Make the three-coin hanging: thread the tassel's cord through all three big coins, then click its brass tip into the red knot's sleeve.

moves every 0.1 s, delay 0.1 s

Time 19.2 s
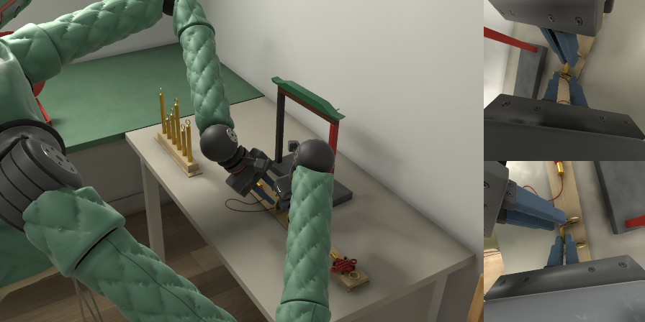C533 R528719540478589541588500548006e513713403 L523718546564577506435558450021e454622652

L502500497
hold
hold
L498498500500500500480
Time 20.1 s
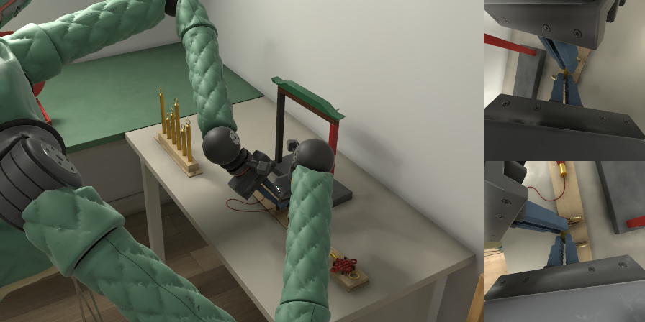C533 R527719540477588541588500548006e512713402 L525719545564577506435557450006e456622650

R499498500500500500514
R499498500
hold
hold
R500497499503500501500 L499499500501500501500
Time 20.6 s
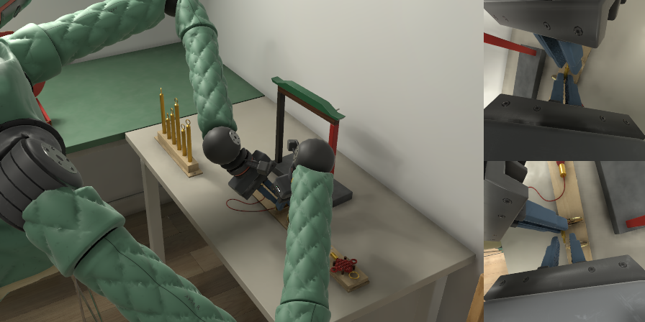C533 R527719540477588541588500548020e513713402 L525719545564577506435557450006e456622650

R503494497507500504500 L500500500504500502500
R507491493510500506500 L502502499507500504500
R510490491512500507500 L503503499510500506500
R512495490510500506500 L504504500510500505500
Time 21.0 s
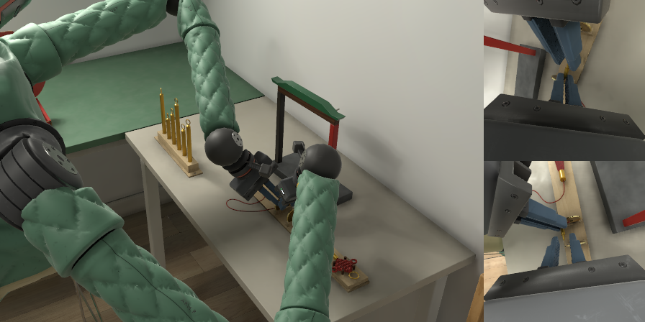C533 R529717538473583548588501548020e510713398 L525720545561578510433558453006e458620646

R512503490506500503500 L504505501507500503500
R510510493 L504506503503500502500
R508515496 L504507504502500502500e505504495
R505516500 L503507504e505504494
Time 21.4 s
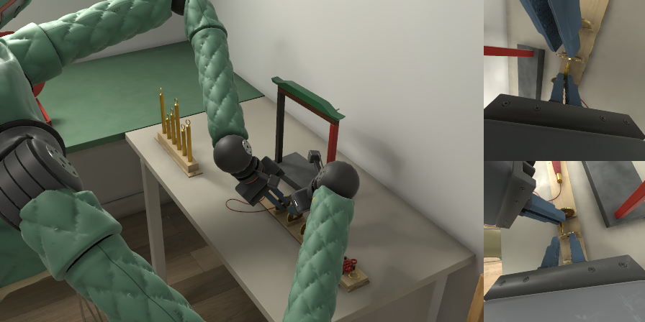C533 R534718534469576556587500548020e506714392 L528723545557580519430559460006e462618640

R501515502 L503506503501500500500
R499512504 L502504502501500500500
R498509504 L501502501
R498505504 L500500501
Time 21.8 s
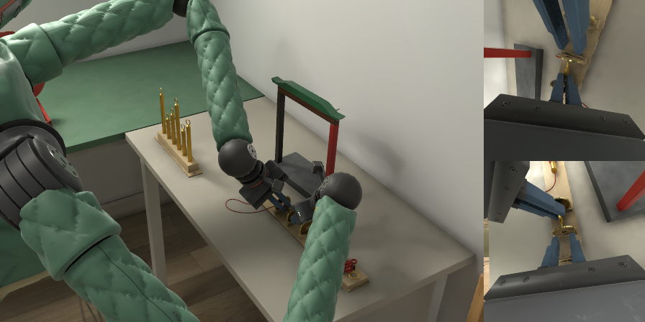C533 R536725534469576556588500548020e504716392 L530726546556581520429559461006e464618639

R498501502
hold
hold
hold
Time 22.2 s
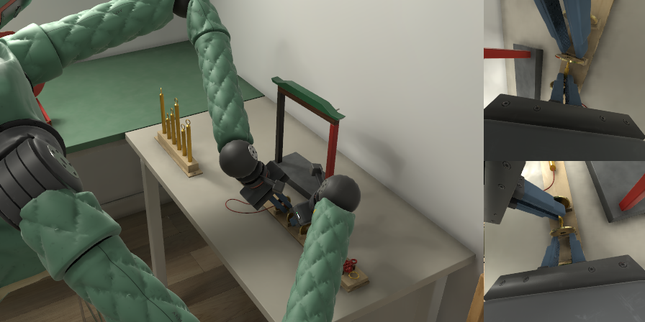C533 R536727535469577556588500548020e504717393 L530726546556581520429559461006e464619639

R499498501 L501498497
R499499502 L503498493501501500500
R498499502 L504499491
L505499490
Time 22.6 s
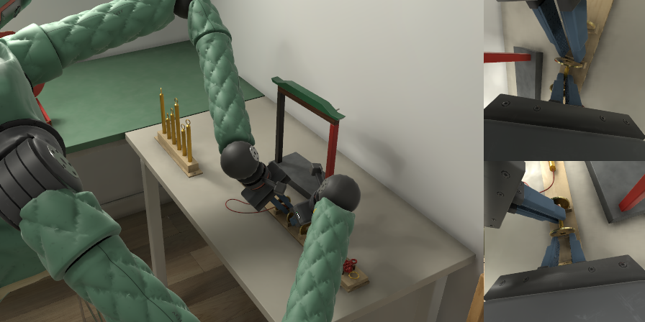C533 R536727536469577556588500548020e504717393 L531726544556580520429559462006e465619637

L504498491
L502498493
L501498496
hold
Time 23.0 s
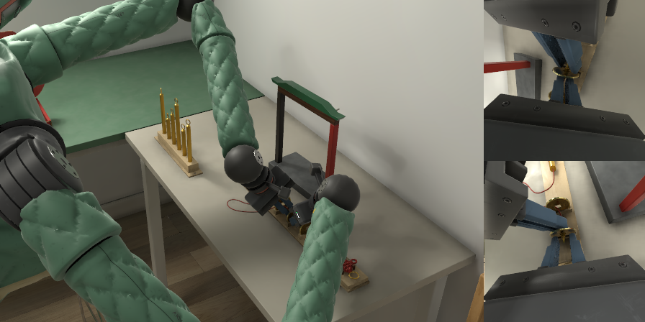C533 R535727536469577556588500548020e504717393 L533726541556580521429559462006e467620634

hold
R499499501500500500480
hold
hold
hold
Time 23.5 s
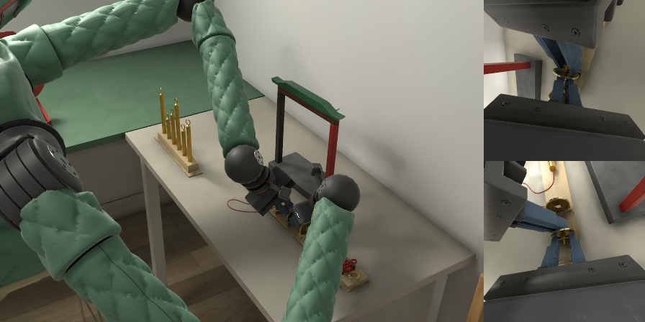C533 R535727536469576556588500548020e504717393 L533726541556580520429559462006e467620634

hold
R499498500
L498499500500500500510
L498499500500500500507
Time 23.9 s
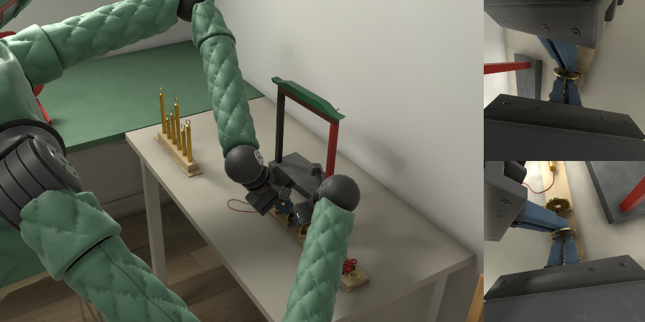C533 R535727536469576556588500548006e504717393 L533726541556580520429559462006e467620633

hold
hold
R499498500499501499500 L499498500499500500500
R500498499494501497500 L496496500496500499500
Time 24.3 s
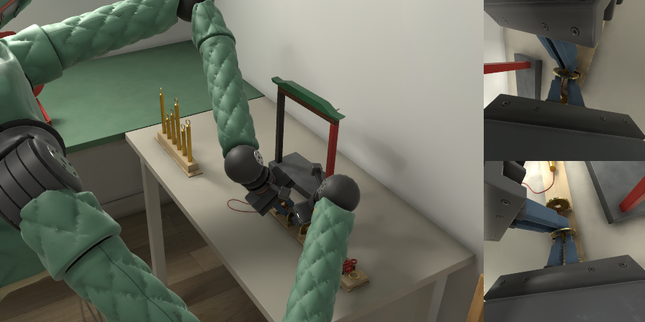C533 R535727536469577556588500548006e504717393 L533726541556580521429559462013e467620633

R501497497489500494500 L493492500493500496507
R502495495486499492500 L491487500490500494500e487508522
R503494493485500491500 L490485499488499493500e486509522
R501492492490500494500 L491487496491499495500
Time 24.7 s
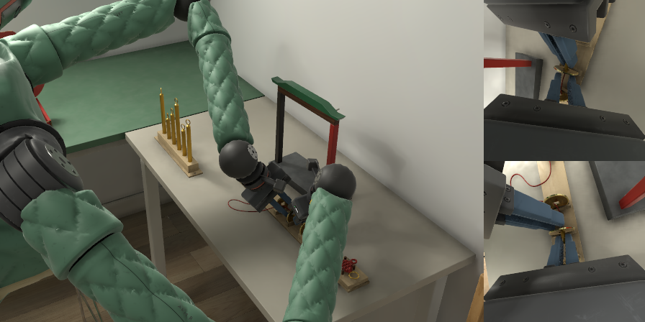C533 R536726534475585545588500548006e508713396 L531723540560579513432558456020e463621640

R498491491497500499500 L494489493495500497500
R496488490502500501500 L498491490
R494486490503500501500 L500494489
R492486492502500501500 L502497490
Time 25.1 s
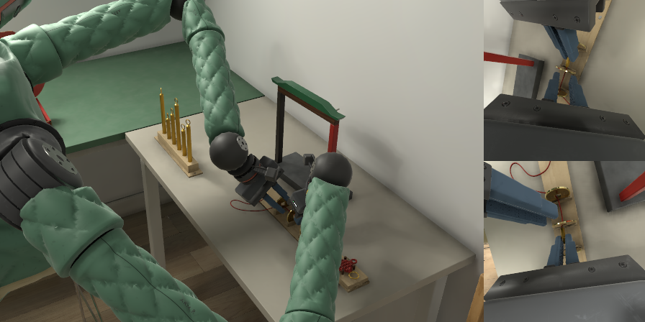C533 R536723530479590539588500548006e510709394 L529719538563577506435557450020e461622643

R492488495501500501500 L504498491
R495492498 L505500493
R497496499 L504500495
L502500497
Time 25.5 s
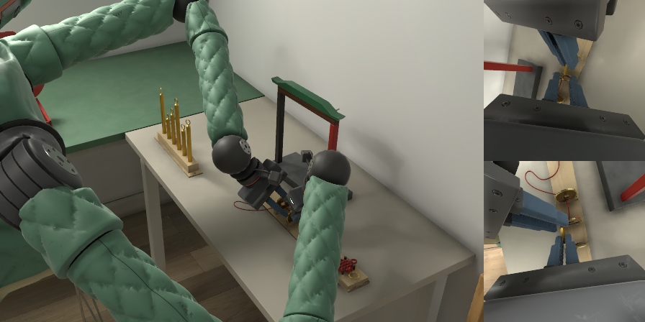C533 R534719528478589541588500548006e510707391 L531719534563577506435557450020e464623640

hold
hold
L498498501499500499480
hold
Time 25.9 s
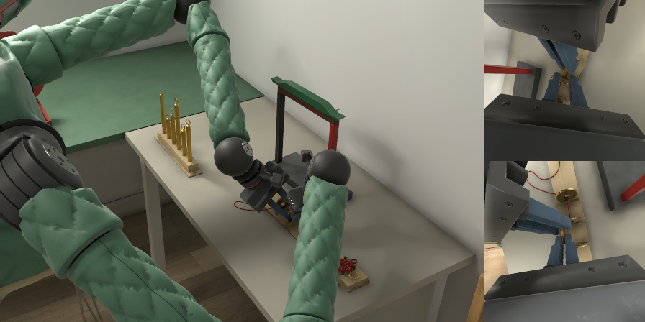C533 R534719528478589541588500548006e509707391 L532719533563577506435557451020e464623639

L499499501500500500500
L499499500
R499498500500500500514
hold
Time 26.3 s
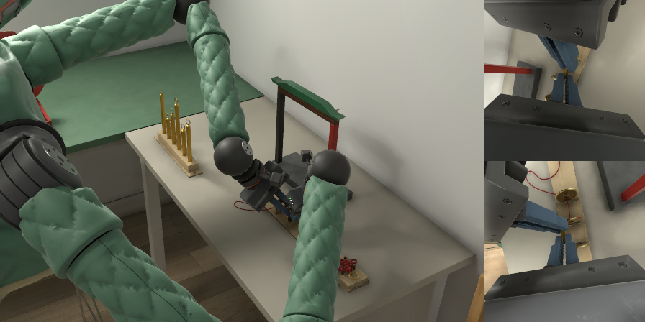C533 R534719528478589541588500548006e509707391 L532719533564577506435557450006e464624640

hold
hold
R499498500501500500500
R502496498505500502500 L500499500503500502500e505496492
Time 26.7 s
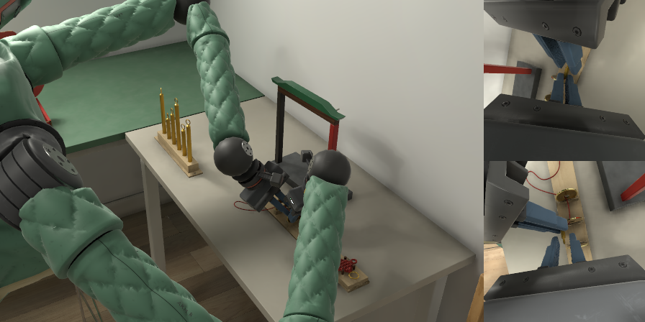C533 R534718528477588541588500548020e509707391 L531719533564577506435557450006e464624639

R505493495509500505500 L501501500506500503500e509492484
R509491491512500507500 L503503499509500505500
R511492490512500507500 L503505499510500506500
R512498490508500504500 L504505501508500505500
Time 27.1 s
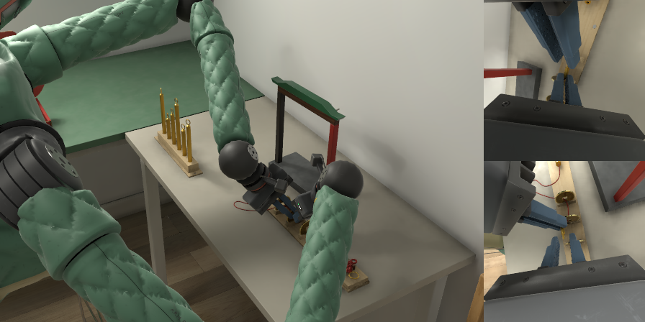C533 R537716525471580552588500548020e506708386 L533720532559579513432558456006e467620634

R511506492 L503505502505500503500
R509513495 L503505503
R507516498500500500500 L504506504501500500500
R503516501 L504507504502500500500
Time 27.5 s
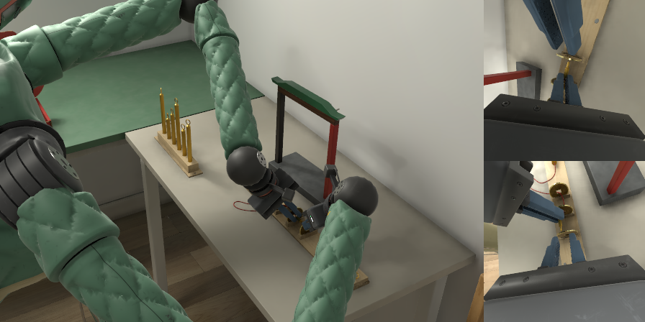C533 R542720522469577556588500548020e503708383 L535723533556581519429559460006e470619629

R499514503 L503506502
R498510504 L501503501
R498507504e499510509 L500501501
hold
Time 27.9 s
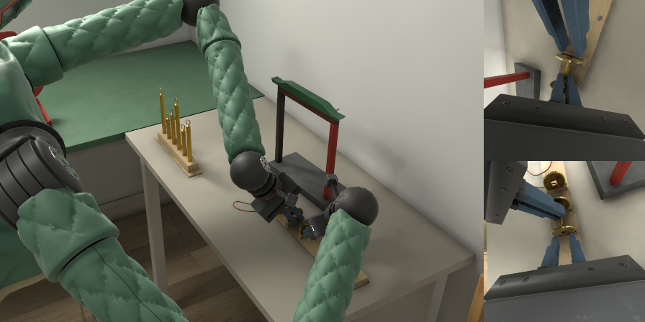C533 R542726523469577556588500548020e501711383 L536726534556580520429559461006e471621628

R499500501 L499499501500500501500
hold
hold
R498499501 L501498497501500500500
